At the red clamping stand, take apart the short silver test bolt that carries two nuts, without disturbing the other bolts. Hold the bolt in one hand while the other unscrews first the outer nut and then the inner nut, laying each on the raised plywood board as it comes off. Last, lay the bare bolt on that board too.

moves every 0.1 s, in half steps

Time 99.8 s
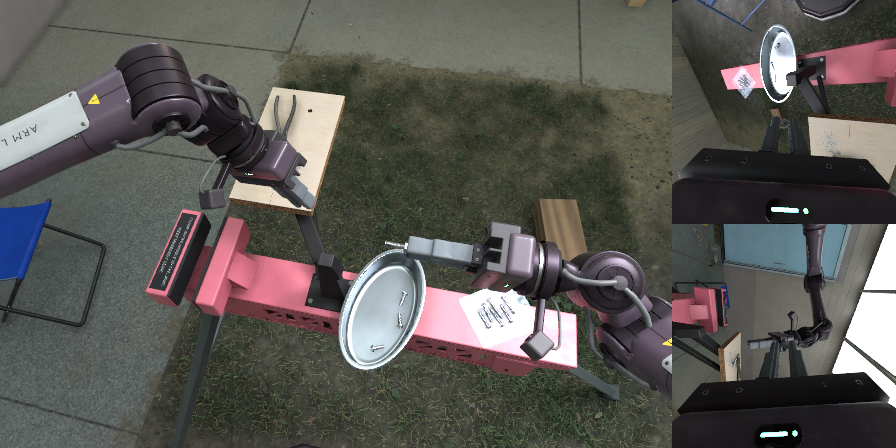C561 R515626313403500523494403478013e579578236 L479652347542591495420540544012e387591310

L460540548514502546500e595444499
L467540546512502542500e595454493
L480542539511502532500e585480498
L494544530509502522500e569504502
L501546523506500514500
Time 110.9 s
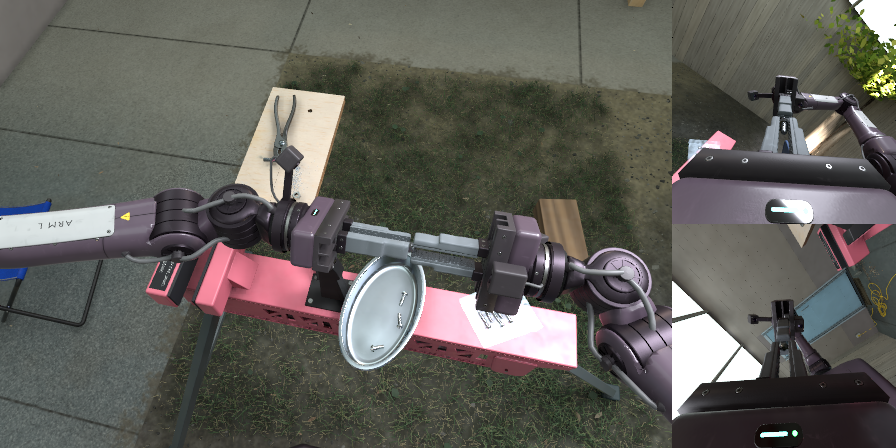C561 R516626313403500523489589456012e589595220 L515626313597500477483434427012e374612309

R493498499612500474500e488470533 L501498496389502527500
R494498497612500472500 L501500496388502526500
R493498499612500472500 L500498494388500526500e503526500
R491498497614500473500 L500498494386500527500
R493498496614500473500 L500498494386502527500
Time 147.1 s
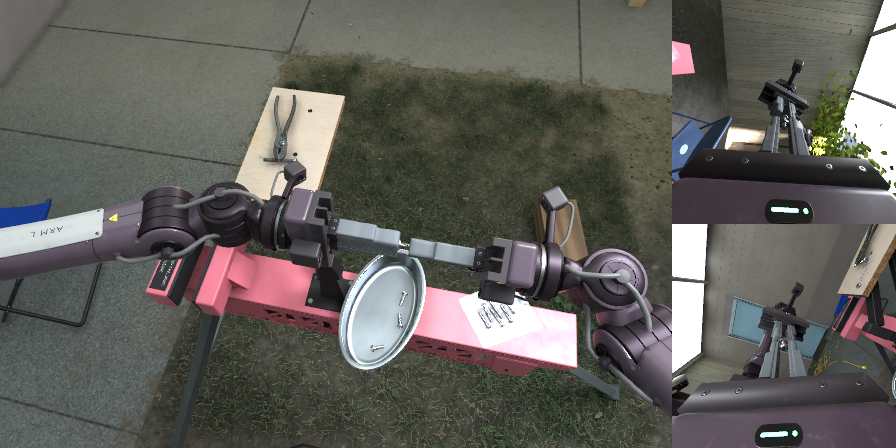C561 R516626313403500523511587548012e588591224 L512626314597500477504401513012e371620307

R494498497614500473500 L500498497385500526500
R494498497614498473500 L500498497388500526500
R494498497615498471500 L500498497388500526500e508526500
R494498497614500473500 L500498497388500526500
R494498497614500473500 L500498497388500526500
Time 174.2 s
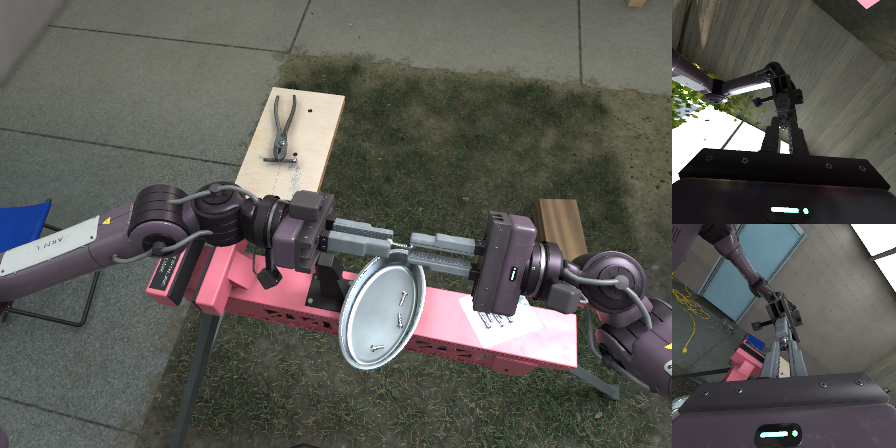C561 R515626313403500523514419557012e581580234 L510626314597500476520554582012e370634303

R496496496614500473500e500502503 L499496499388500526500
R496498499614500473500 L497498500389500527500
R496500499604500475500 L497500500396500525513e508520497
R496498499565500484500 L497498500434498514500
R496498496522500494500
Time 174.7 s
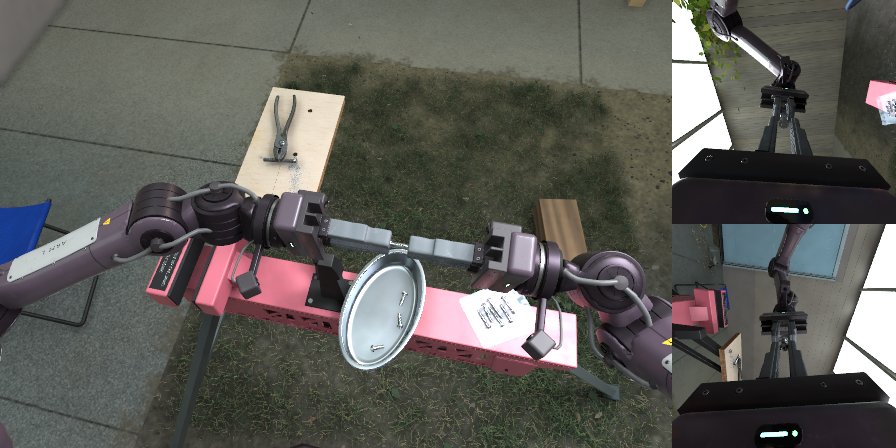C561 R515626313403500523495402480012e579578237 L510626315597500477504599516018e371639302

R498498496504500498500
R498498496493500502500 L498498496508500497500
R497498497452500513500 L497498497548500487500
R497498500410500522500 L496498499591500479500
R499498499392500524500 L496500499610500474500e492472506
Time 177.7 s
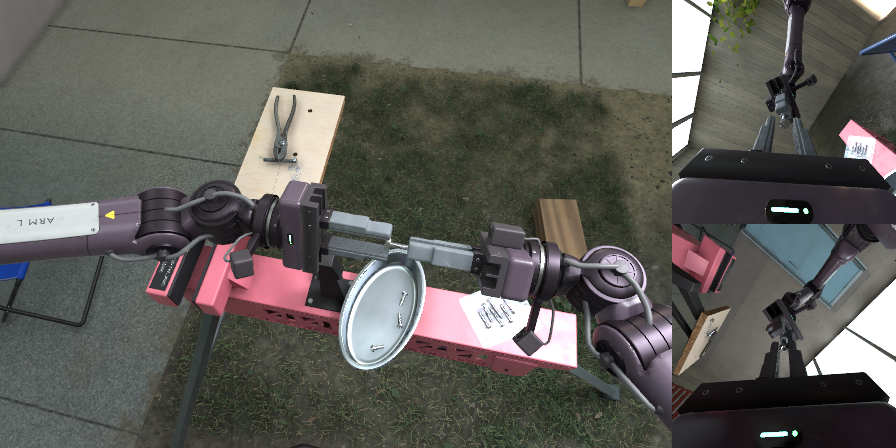C561 R515626313403500523485423438012e591604216 L510626315597500476493595471025e371605307

R497498497461500510500 L497500497538500489500
R497498497463500509500 L497498497537500491500e509488503
R497498497465500508500 L498498496537500491500e530444503
R498498496465500508500 L498498496535500492475e557400501
R498498496468500508500 L499498499532500492500e575394497
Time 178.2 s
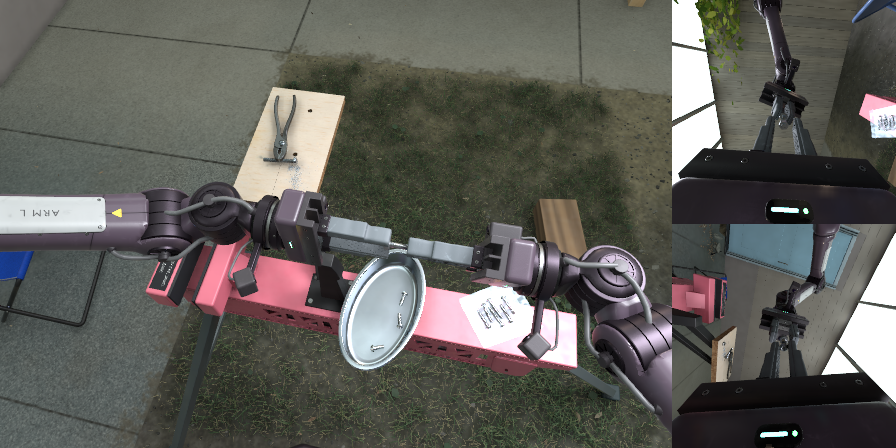C561 R515626313403500523493405469012e591606215 L510626314597500476501600505025e377592307

R500498497475500506500 L499498501527500492500e580412494
R499498499483500503500 L497500500515500495500e552450494
hold
hold
hold
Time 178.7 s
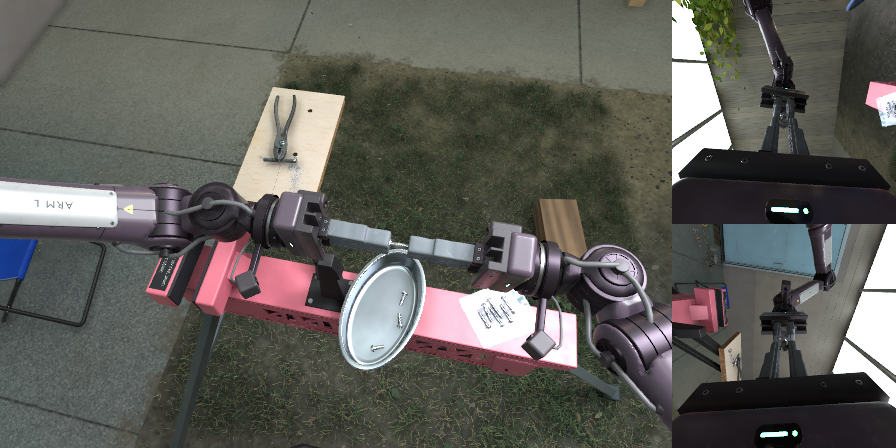C561 R515626313403500523495402479012e591606215 L510626315597500476504599515012e388579305

L497498497500500500500
hold
hold
hold
hold
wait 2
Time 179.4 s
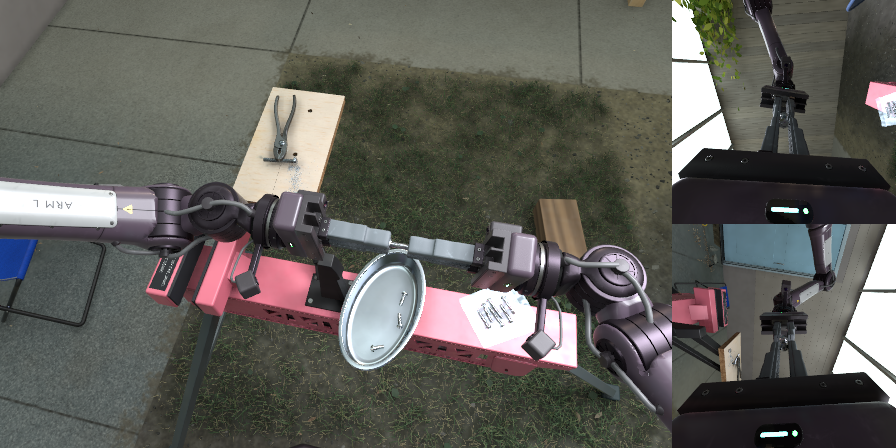C561 R515626313403500523495402479012e591606215 L510626315597500476504599515012e388579305

R497498497549500489500 L501500496452500513500e463546509
R497498497598500478500 L504500496403500524500e431590515
R491498497615500471500 L497498497388500526500e441586510
R491498497614500470500 L497496497386500527500
R494498497615500471500 L501496496386500527500
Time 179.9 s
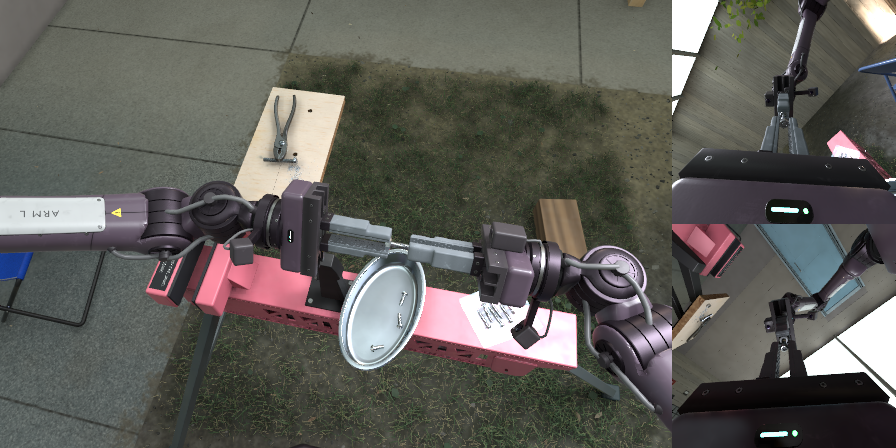C561 R515626313403500523480449416012e591604216 L510626315597500476485579440012e376595307

R496500496615500471500 L501498496386500527500e487530502
R496500496615500471500 L501498496385500526500
R494498497615500471500 L500496497385500526500e494528503
R493498499615500471500 L500496497386500527500
R494498497617500473500 L500496497386500527500
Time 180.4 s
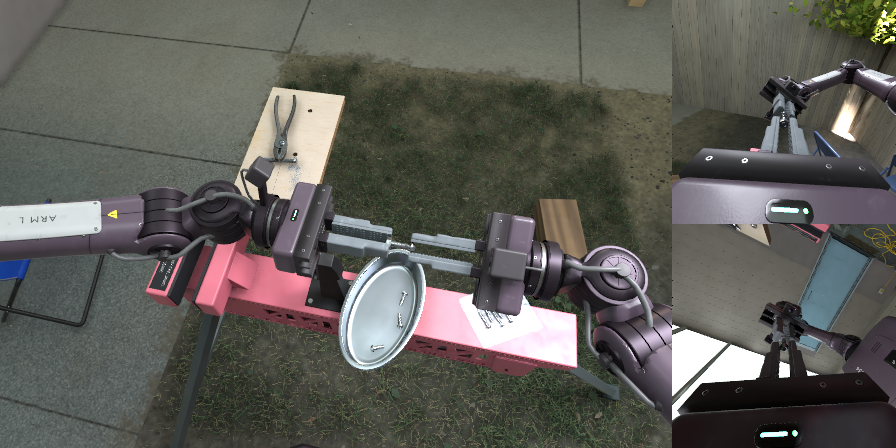C561 R516626313403500523481556419012e590598219 L510626315597500476477478405012e372603307

R494498497617500473500 L500498497386500527500e496526502
R494498497615500471500 L500498497386500527500
R494498497615500471500e488466530 L501498496386500527500
R494498497615500474500 L500498494386500527500
R494498497617500473500 L498498496386500527500e500526503
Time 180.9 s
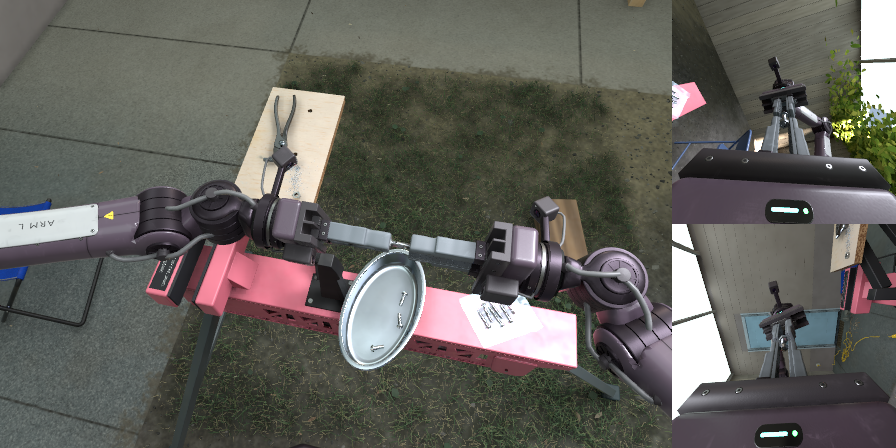C561 R516626313403500523503599514012e588590224 L510626315597500477495403477012e370610306

R494498497615500471500 L500500497386500527500
R496498496615500471500e484472534 L501498496386500527500e501524501
R496498496615498474500 L500498494386500527500
R494496497615498474500 L500498497386500527500e500526500
R494498497615500471500 L500500497385500526500
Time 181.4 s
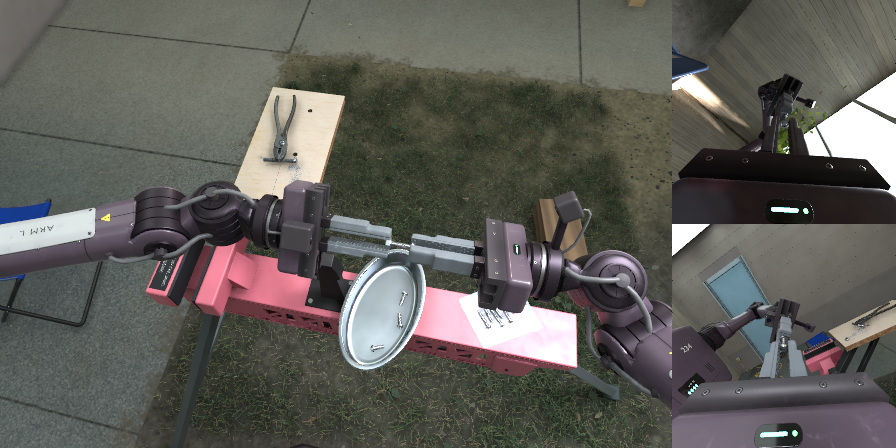C561 R516626313403500523522531593012e583583231 L510626315597500477518437575012e369616306

R494498497617500473500 L500500497385500526500e500522500
R493498496617498473500e489494520 L500500497386502527500
R494496497615500471500e497500511 L500498497386502527500
R494496497615500471500e499500507 L500498497386500527500
R496498496615498471500e502506504 L498500496388500528500
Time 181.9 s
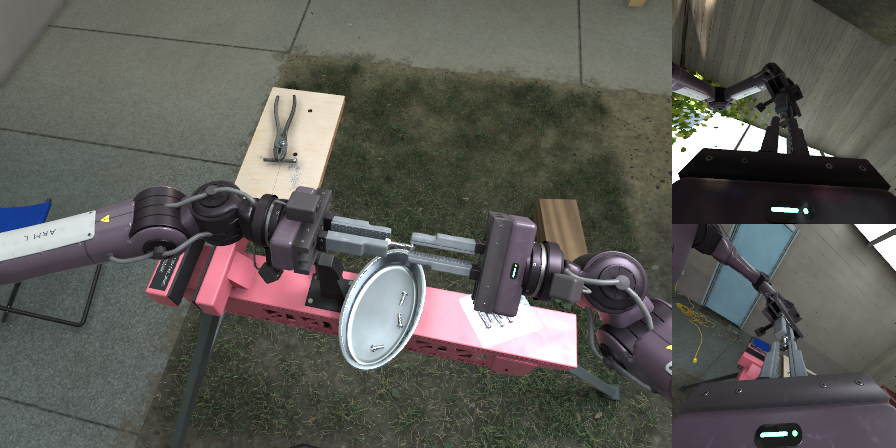C561 R516626313403500524516427567012e581580234 L509626315597500477521543588012e368623305

R494498497617498473500 L497500497386500527500
R496498499615500474500e497500511 L499498499386500527500
R496498499607500475500 L499498499395500524513
R497498497566500483500 L500498497434500514500
hold
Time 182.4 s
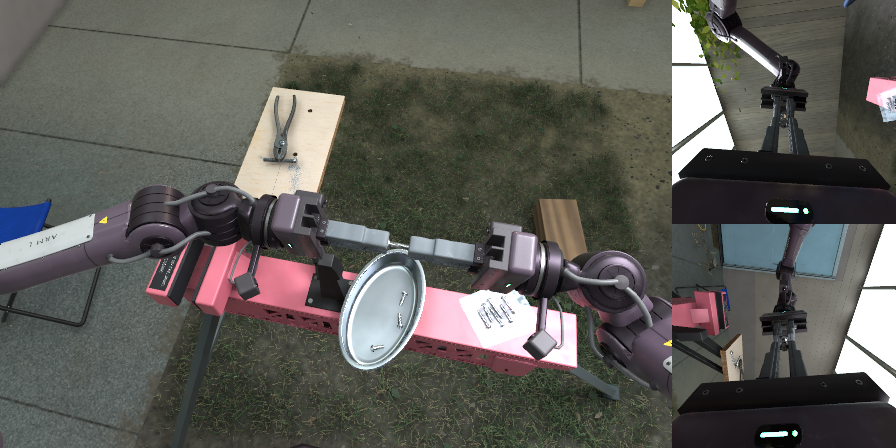C561 R515626313403500523495402479012e580579236 L509626315597500477504599516012e368629304

R496498496503500500500
hold
hold
R499498499493500502500 L497498497507500498500
R499498499452500510500 L496498499546500489500
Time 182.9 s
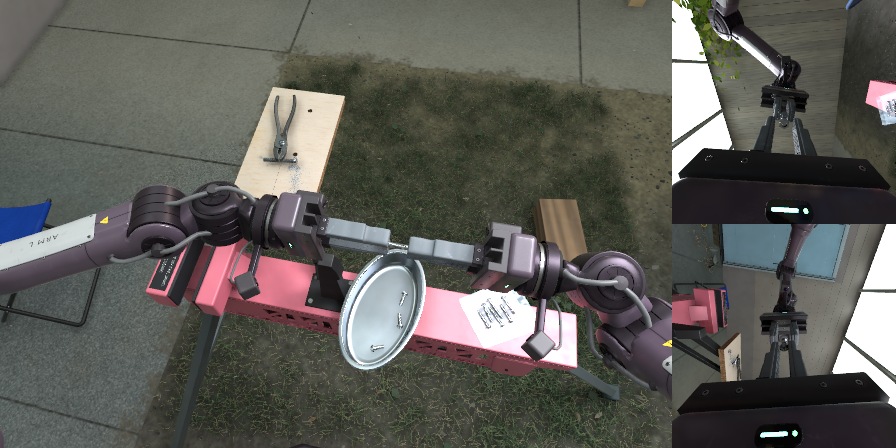C561 R515626313403500523496402480012e580579236 L509626315597500477504598517025e369629304

R497498497409500521500 L494500500590500478500e499478504
R498498496392500527500 L496500499611500473500
R498498496389500527500 L497498497614500473500
R499498499388500526500 L499498499611500473500e503474506
R499498499389500524500 L499498499611500473500
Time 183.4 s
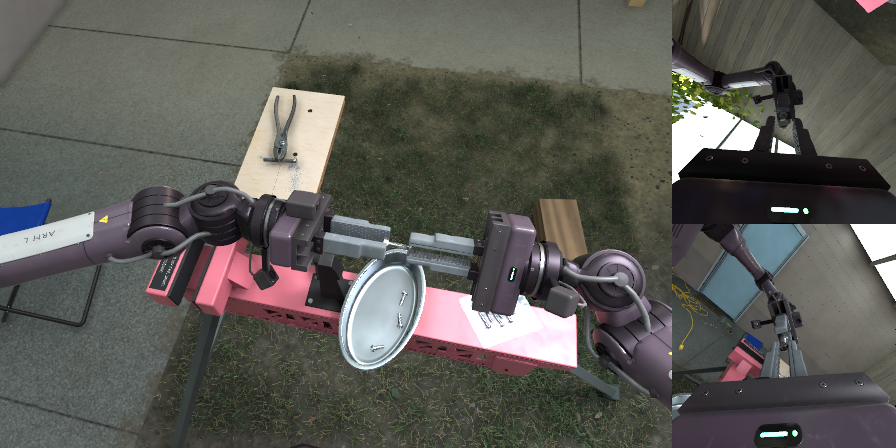C561 R515626313403500523516431570012e585585229 L509626315597500476522538590025e368623305

R497498497390500526500 L497498497611500473500
R497498497389502527500 L497500497611500473500e502476504
R497498497388502526500 L497498497612498472500
R498498496388500526500 L497498497612498472500
R498498496389500527500 L497498497612500474500e504476504
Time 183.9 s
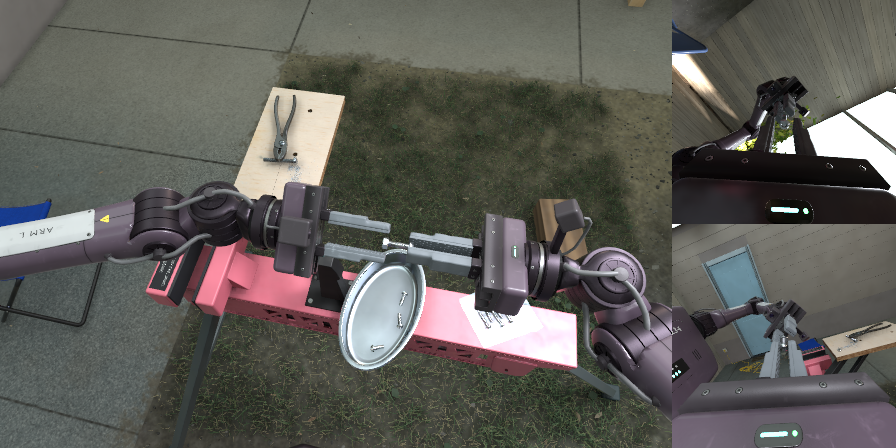C561 R515626313403500523522533592012e588593222 L509626315597499477517435574025e368617305

R499498499389500527500 L499498499612500474500
R497498497388500526500 L499498499611500473500
R497498497388500526500 L499500499611500473500e509478505
R497498497390500526500 L497500497612500472500
R500500497389500524500 L497498497612500472500e510474504
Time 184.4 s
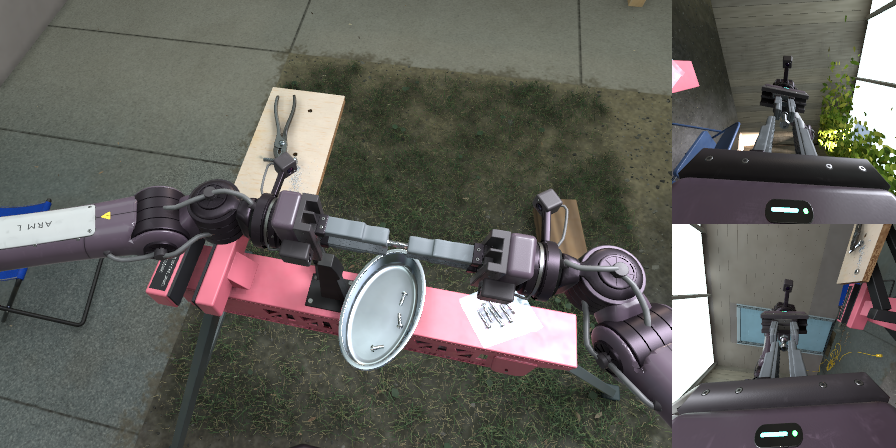C561 R515626313403500523503599513012e590599218 L509626315597500476494403476025e369610306

R498500496388500526500 L497500497612498472500
R497498497389500527500 L499498499611498473500
R497496497388500526500 L497498497612500474500e513474504
R497498497388500526500 L496498499612500474500
R497498497389500527500e500502506 L497498497611500473500
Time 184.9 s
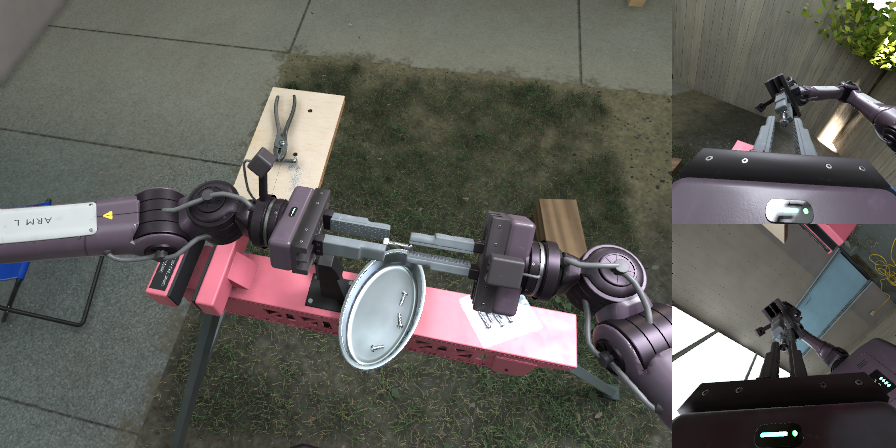C561 R515626313403500523481556419012e591605216 L509626315597500477478478405025e371603306

R497498497389500527500 L498500496611500473500
R499498499389500524500e499494507 L499500499612500472500e514474502
R498498496388500526500 L497498500612500472500
R498498496389500527500e499494507 L499498499612500474500
R497500497389500527500 L497498497612500474500e518472501
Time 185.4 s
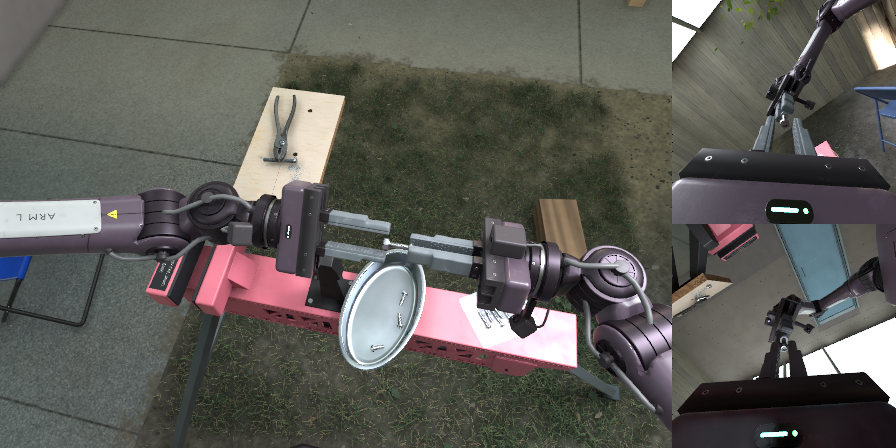C561 R515626313403500523480452415012e591605216 L509626315597500477485577438025e374596306

R497496497388500526500 L497498497612500472500
R497498497393500525500 L499500499605500473475e530460501
R497498497424500519500 L499500499575500482500e557432499
R498500496458500510500 L499498499542500490500e569426494
R500500497483500503500 L499498499517500497500e547456495
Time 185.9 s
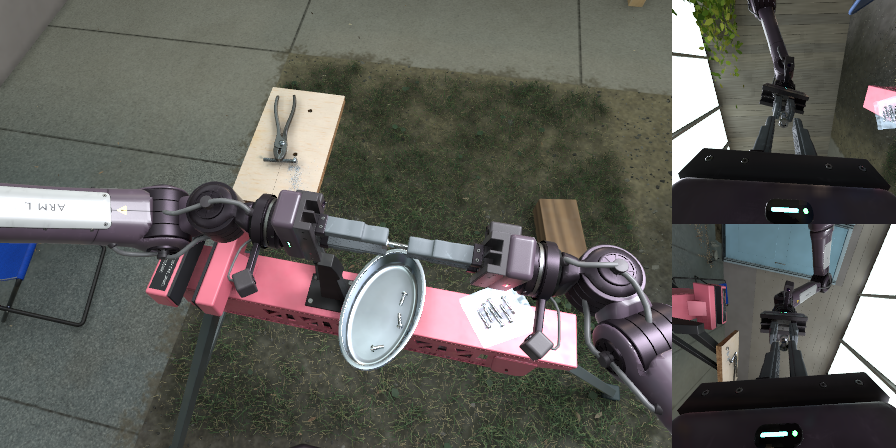C561 R515626313403500523494403476012e591606215 L509626315597500477503599513023e386581305

L499496499504500498500
R496498499500500500500 L496496499
R494498497
hold
hold
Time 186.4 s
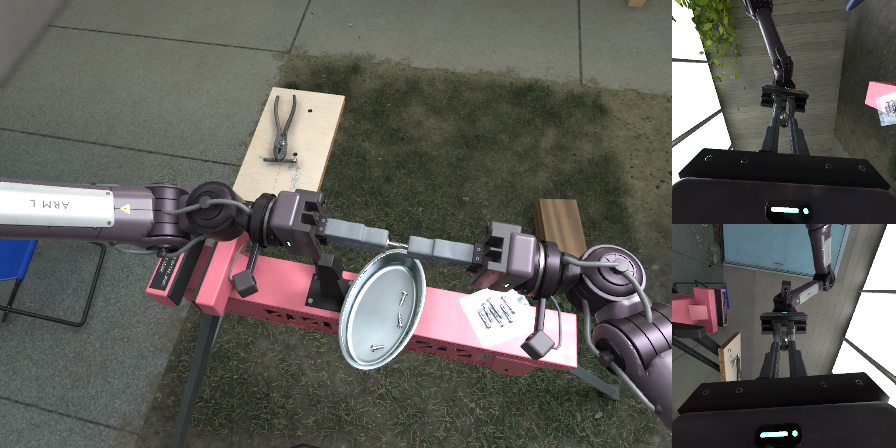C561 R515626313403500523495403478012e591606215 L509626315597500477504599515012e387580305

hold
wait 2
L497498497
hold
hold
R497498497548500487500 L500500494452500510500e463546509
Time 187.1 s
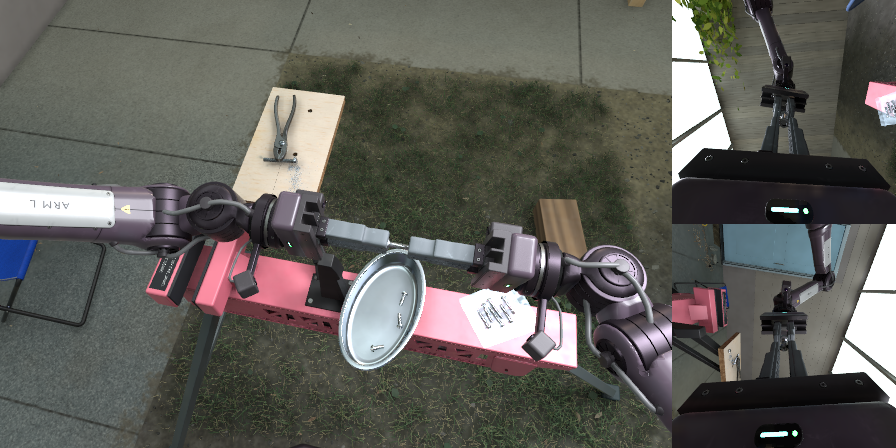C561 R516626313403500523494404473012e591606215 L509626315597500477502599510012e387580305

R497498497597500476500 L501500493404500522500e431590515
R493498499614500473500 L498500496386500527500e441588510
R492498500615500471500 L496498496386502527500e462572505
R496498499615502471500 L498498496386502527500
R496500499615502471500 L501498496386500527500
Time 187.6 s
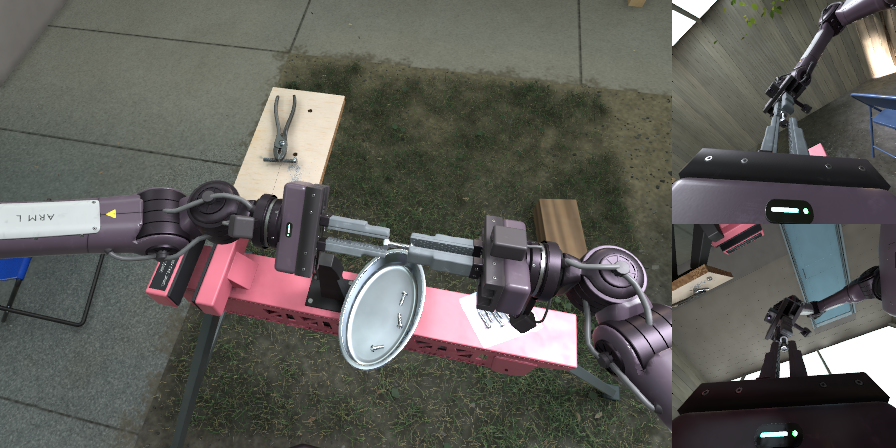C561 R515626313403500523477481404012e591603216 L509626315597500477480554418012e373599307

R497500497615500471500 L500498494386500527500
R494498497615500471500 L500496494386500527500e497526503
R493498499615500471500 L498496496385500526500
R494500497615500471500 L500498494385500526500
R494500497614500473500 L500498494386500527500e500522503
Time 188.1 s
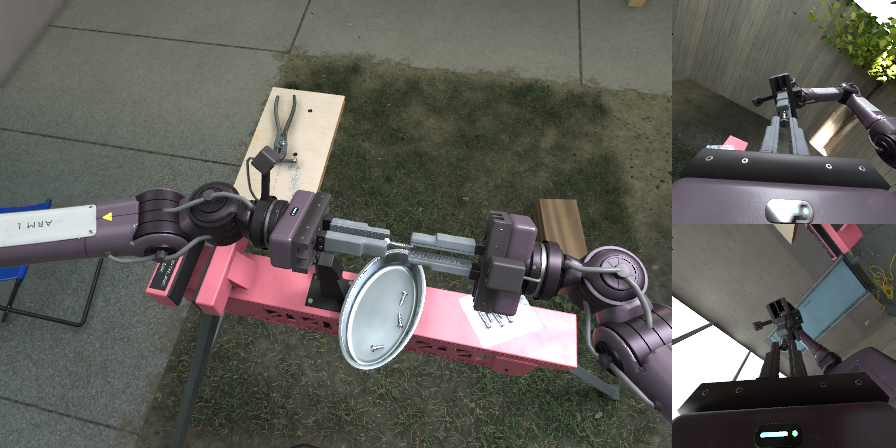C561 R516626313403500523486580442012e590598219 L509626315597500477481447417012e370607306

R494498497614500473500 L501498496388500526500
R494498497617500473500 L501498496388500526500
R494498497617500473500e487466531 L498498496385502526500e499526501
R494498497615500471500 L498498496385502526500
R494498497615500471500 L500498497386500527500
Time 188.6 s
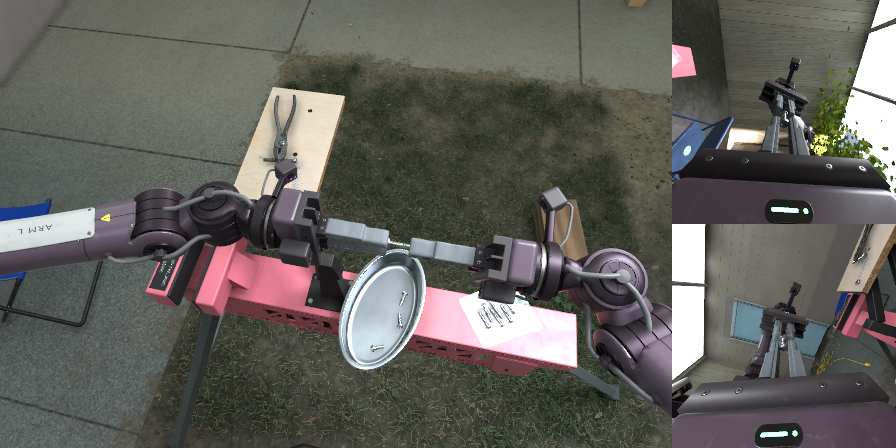C561 R516626313403500523511589545012e587589225 L509626315597500477502401510012e369613306

R494498497617500473500 L500500497386500527500e500526500
R494498497617500473500 L500500497386500527500
R494498497615500471500 L500500497386502527500e504522501
R494498497615500471500e481478534 L500500497386502527500
R494496497615498471500 L500500497386500527500
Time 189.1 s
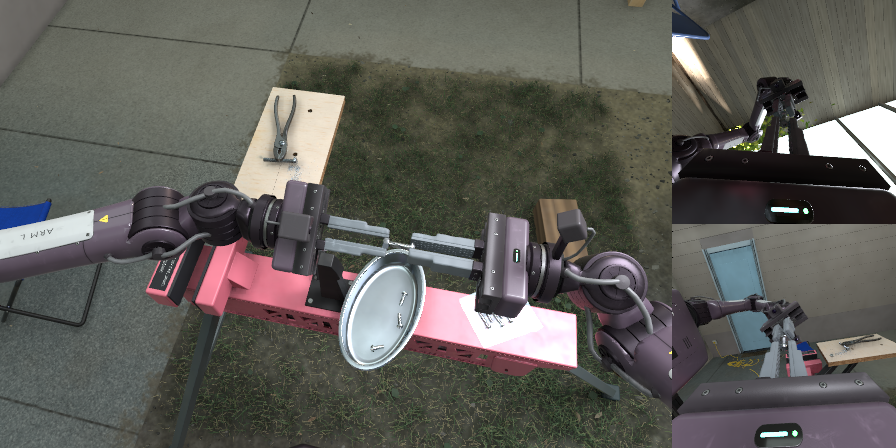C561 R516626313403500524524497597012e583582231 L509626315597500477522466592012e368620305

R494496497615498471500 L500500497385500529500
R494498497617498473500e493496519 L500502497385502529500e506522500
R494498497615500474500e503508506 L501502496386502527500
R497496497614500473500 L500500494386500527500
R497496497615500471500e499502507 L498500496386500527500e504522498
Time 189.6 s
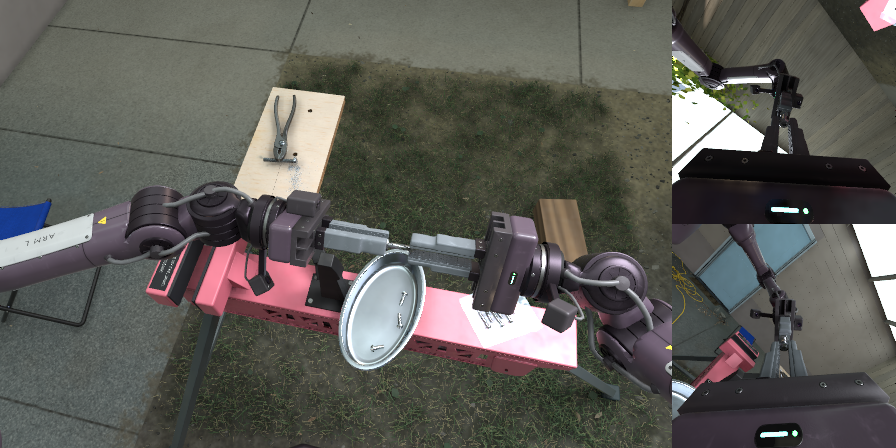C561 R516626313403500523509409540012e581580234 L509626315597500477516570569012e368626304

R496496499617500473500 L497500497386502527500
R496496499608500476500e495498514 L497500497395502524513
R496498499565500484500 L497500497435500516500
R496498499522500494500 L498500496478500506500
hold
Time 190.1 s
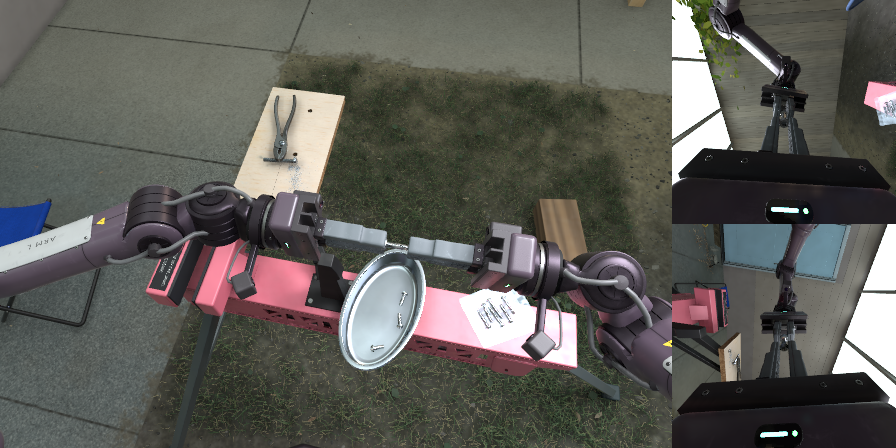C561 R515626313403500523495403478012e580579236 L508626315597500477503599514013e368630303

hold
hold
R498498496492500503500 L497498500508500497500
R498498496452500513500 L496498499548500487500
R497498497411500521500 L496498499591500479500e499478504
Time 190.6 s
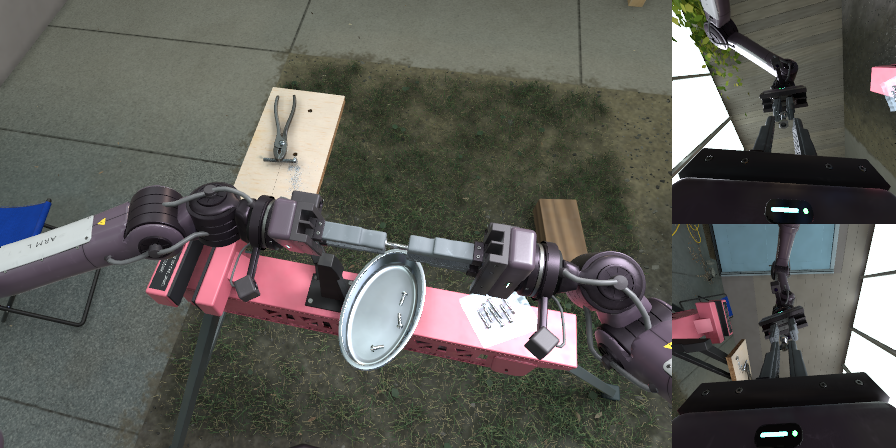C561 R515626313403500523501400503012e581580235 L508626315597500477509592539025e368630303

R499498499392500524500 L497498497610500474500
R500498497388500526500 L497498497612500472500
R500498497389500527500 L499500499612500472500e500476506
R497498497389500527500 L497498500612500474500
R497498497388500526500 L497498500612500474500
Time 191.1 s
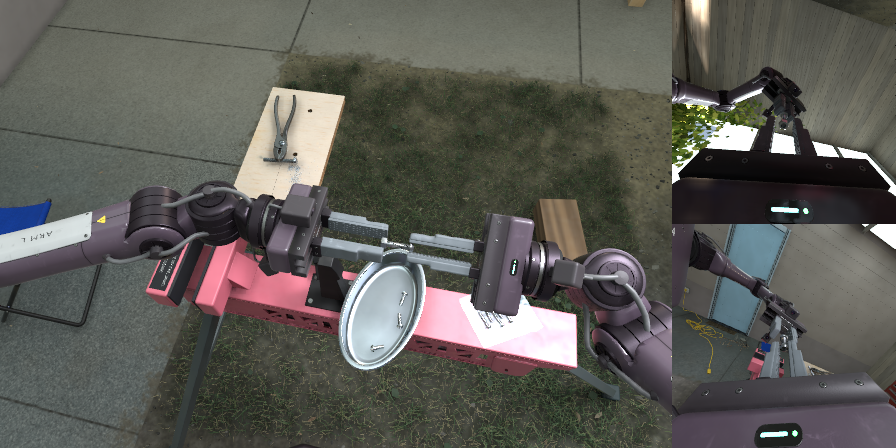C561 R515626313403500523521457588012e586587227 L508626315597500476523506597025e367623304

R497498497388500526500 L497498497612500472500e502476504
R497498497388502526500 L498498496612500472500
R498500496388502526500 L497498497611500473500
R500498497389500527500 L497500497611498473500
R499498499389500527500e507522493 L499498499612498472500e504476504
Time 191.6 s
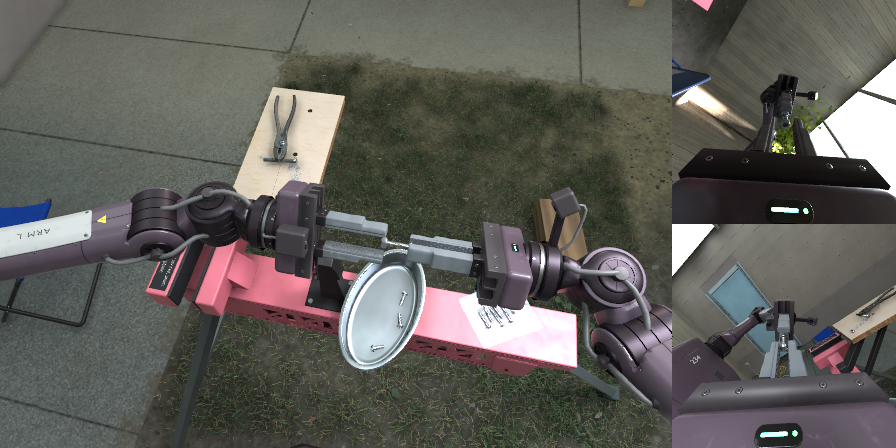C561 R515626313403500523518562576012e589595221 L508626315597500477511414549025e367618305

R497498497388500526500 L499498499614500473500
R497498497388500526500 L499498499612500474500
R497500497388500526500 L497500497611500473500e507478504
R497498497390500526500 L497498497612500472500
R498498496389500527500 L497498497612500472500
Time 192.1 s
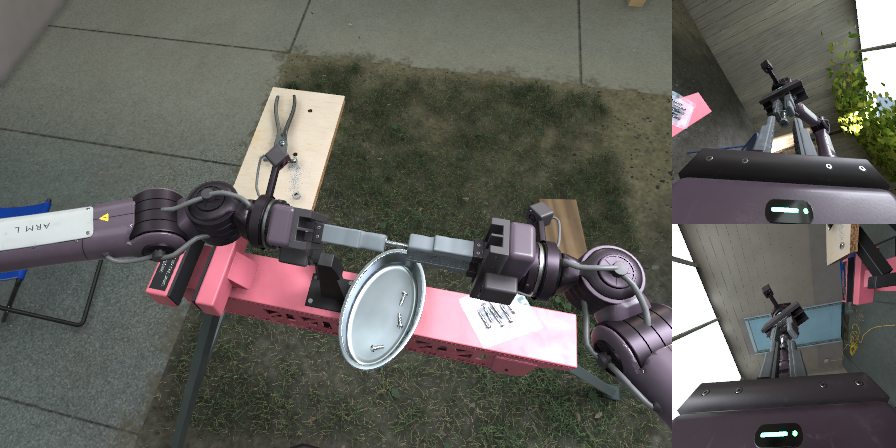C561 R515626313403500523495598481012e591601218 L508626315597500476487416447025e369611306

R498498496388500526500 L499498499611500473500e510476504
R497498497388500526500 L497500500611498473500
R499498499388500526500 L497498497611500473500
R497498497389500527500e500502506 L497498497611500473500e513474504
R497498497390500526500 L499498499612500472500
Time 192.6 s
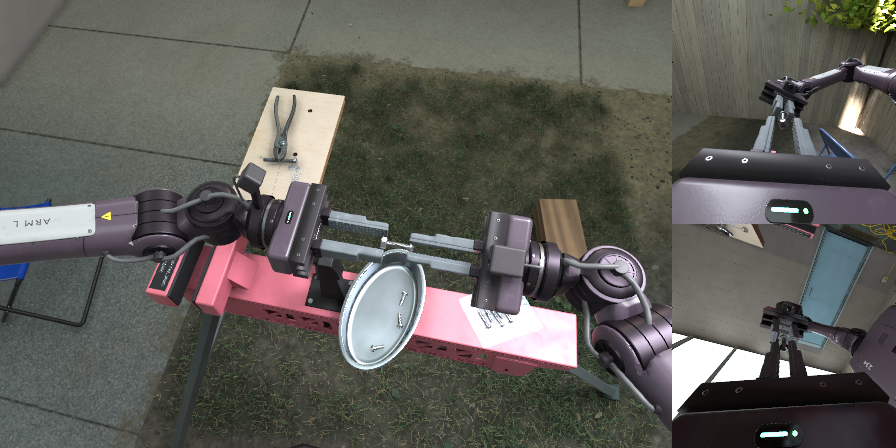C561 R515626313403500523478526406012e591605216 L508626315597500477477511403025e370604306

R497498497390500526500e500496508 L497500497614500473500
R498498496388500526500 L497500497612500474500
R498498496388500526500e500498506 L497498497611500473500
R497498497393500525500 L497498497608500473500
R497498497417500521500 L497498497583500479500e514478502
